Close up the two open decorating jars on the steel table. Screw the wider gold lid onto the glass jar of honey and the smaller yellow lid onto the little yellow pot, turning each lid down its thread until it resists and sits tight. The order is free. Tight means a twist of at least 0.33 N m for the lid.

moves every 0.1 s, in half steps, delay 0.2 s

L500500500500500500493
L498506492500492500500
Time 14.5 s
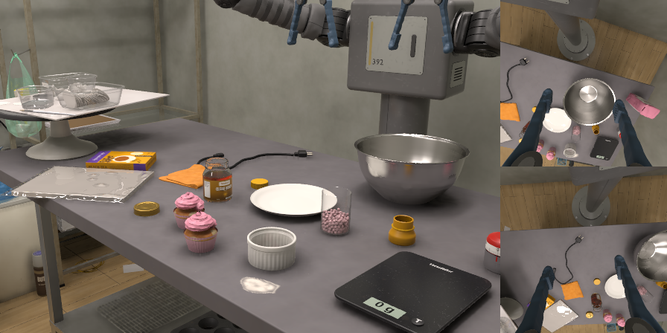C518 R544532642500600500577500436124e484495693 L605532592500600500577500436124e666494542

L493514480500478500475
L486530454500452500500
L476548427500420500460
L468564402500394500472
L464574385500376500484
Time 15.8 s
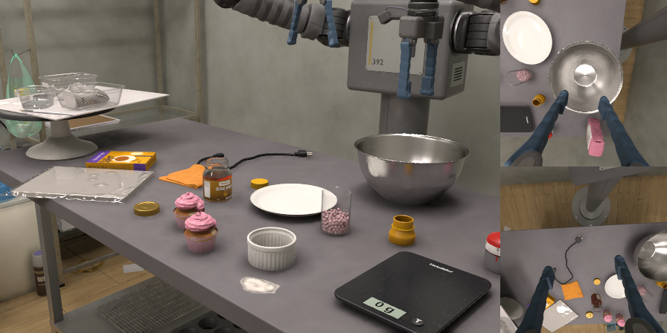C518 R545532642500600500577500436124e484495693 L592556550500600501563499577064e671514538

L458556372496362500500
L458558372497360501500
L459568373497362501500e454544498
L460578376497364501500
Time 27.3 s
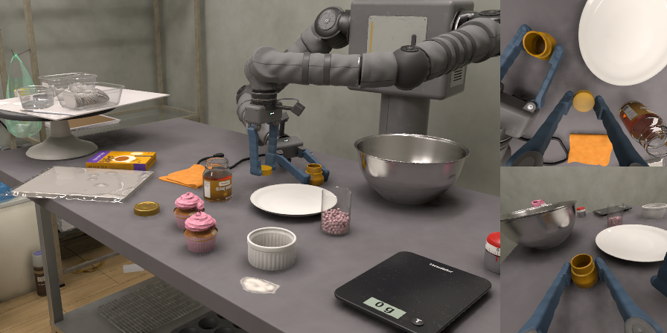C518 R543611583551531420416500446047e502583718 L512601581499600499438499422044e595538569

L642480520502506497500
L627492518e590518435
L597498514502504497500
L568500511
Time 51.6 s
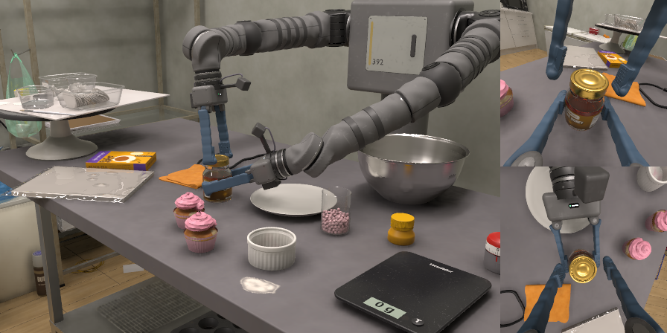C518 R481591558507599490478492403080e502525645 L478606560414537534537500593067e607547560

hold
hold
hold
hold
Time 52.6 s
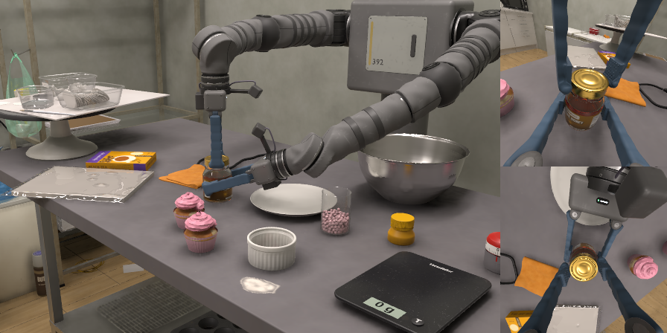C518 R481591559500600500499500400058e509523637 L478606560414537534537500593067e607547560

R499506497500598500500
R498506499499622502500
R498506499499638502500
R498506499500646500500
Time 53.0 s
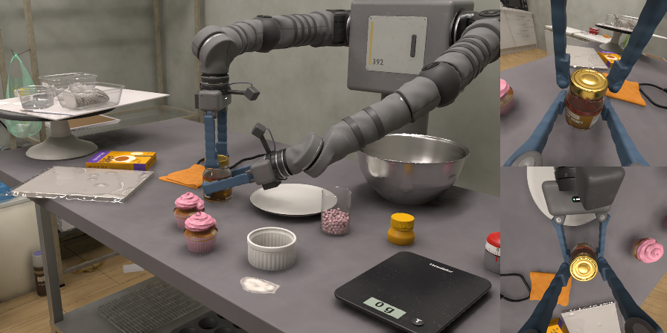C518 R481592559500600500450500413058e510524637 L478606560414537534537500593067e607547560

R498506499500648500500
R499506497500650500500e505516496
R501506498500650500500
R501504498500652500500
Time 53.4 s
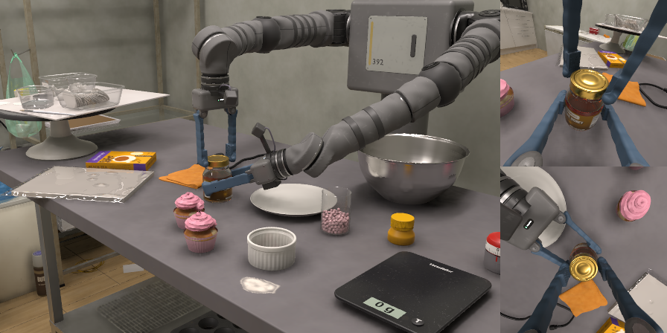C518 R481592559500600500404500471058e510524637 L478606560414537534537500593067e607547560

R501504498500652500500
R501504498500650500500
R501504498500650500500
R501504498499650502500
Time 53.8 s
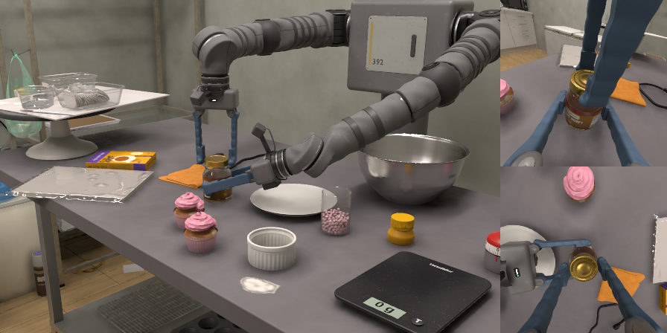C518 R481592559500600501408500538058e510526636 L478606560414537534537500593067e607547560

R501504498499650502500
R501504498499650502500
R501504498500650500500
R501504498500652500500
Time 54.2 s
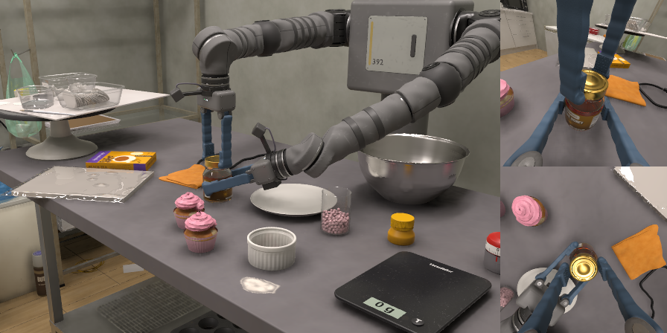C518 R481592559500600501469499595058e510527636 L478606560414537534537500593067e607547560

R501504498500652500500
R501504498499652502500
R501504498499650502500
R501504498499648502500
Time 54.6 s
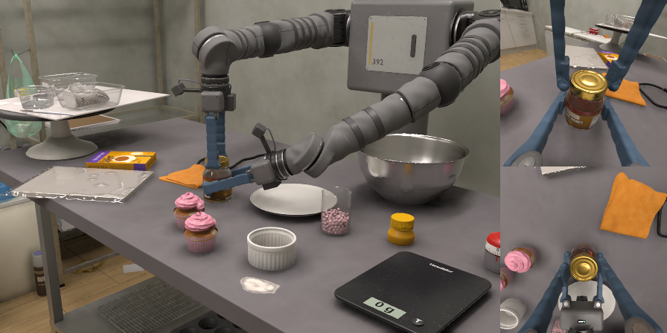C518 R481592559500600501536499593058e511528636 L478606560414537534537500593067e607547560

R499504497497644501500
R499504497499636502500
R499504497499622502500
R499502497499606502500
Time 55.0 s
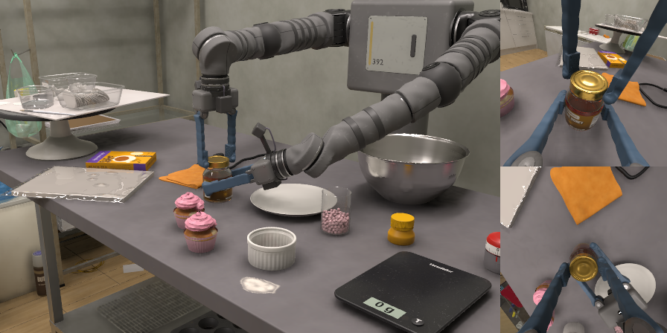C518 R481592559500600501593500536058e510529636 L478606560414537534537500593067e607547560

R499502497499586502500
R499502497499570502500
R499502497499548502500
hold
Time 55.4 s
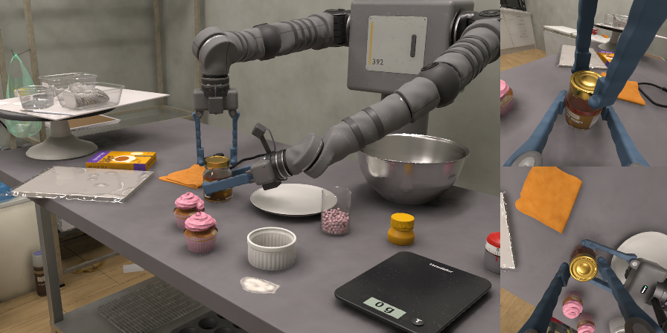C518 R481592559500600501600500495058e511529636 L478606560414537536539500592067e607547560

hold
hold
R498502499
hold
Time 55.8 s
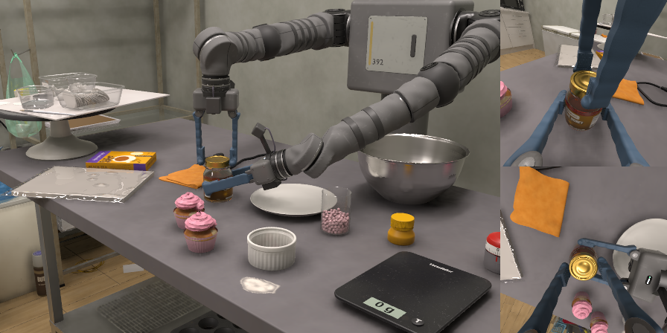C518 R481592559500600501599500488058e510529636 L478606560414537536539500592067e606547561

R498502499500506500524 L498500499500494500527
hold
hold
hold
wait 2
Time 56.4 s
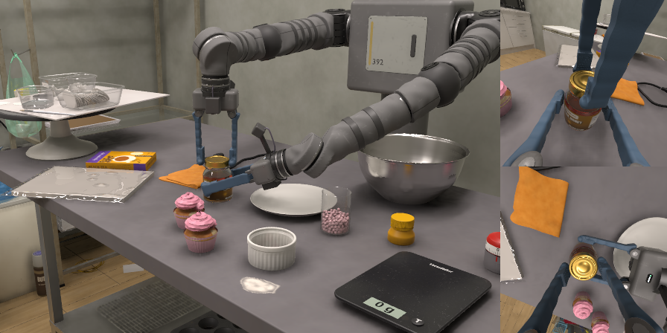C518 R481593559500600501599501486082e511529636 L478606560414537535538500593094e607547560

R500498500 L501500498
R504484505 L512494496
R508464510 L528486489
R515430518 L556468477e558458446
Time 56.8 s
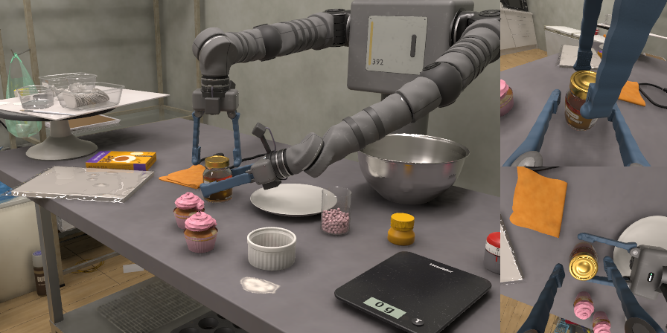C518 R481592559500600501599500485082e511529636 L478606560414537534537500593094e608547559

R521404524 L581450467e584442429
R521400524 L594428460
R519418523 L594412460
R512448514 L577416469
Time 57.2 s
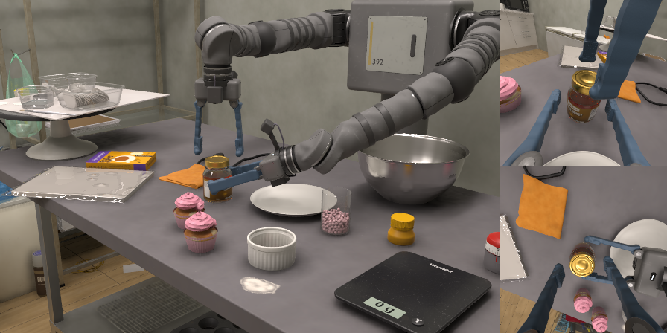C518 R483582561499600500599501485082e505525641 L486601557413537534536500593094e619540550

L556432480
L532456489
hold
L507490497
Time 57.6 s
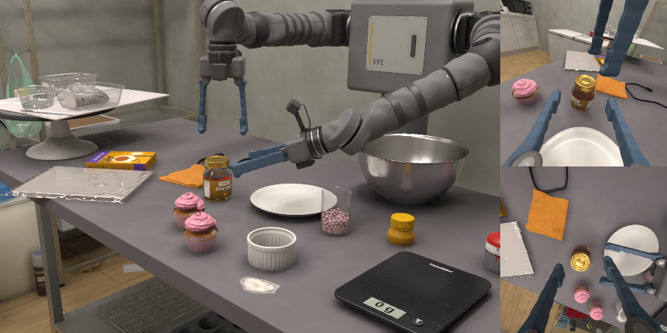C518 R485574563499600500599501485082e503521643 L498589552413537534536500593094e630530543

hold
hold
hold
hold
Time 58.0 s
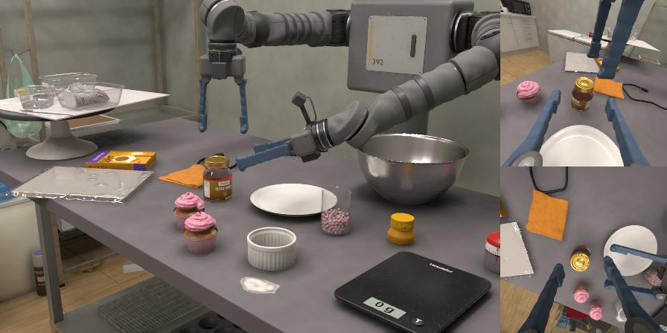C518 R485574563500600501599501485082e503521643 L499587552414537534537500593094e631529543

hold
hold
hold
hold
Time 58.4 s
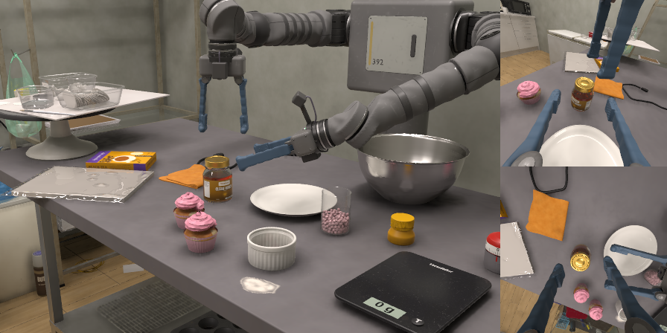C518 R485574563500600501599500485082e503521643 L499587552414537534537500593094e631529543

hold
hold
hold
hold
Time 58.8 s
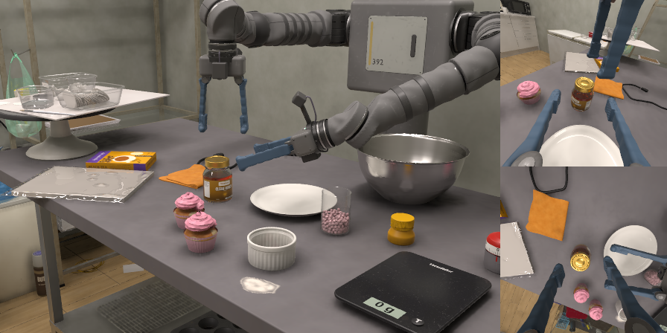C518 R485574563500600501599500485082e503521643 L499587552414537534537500593094e631529543

done
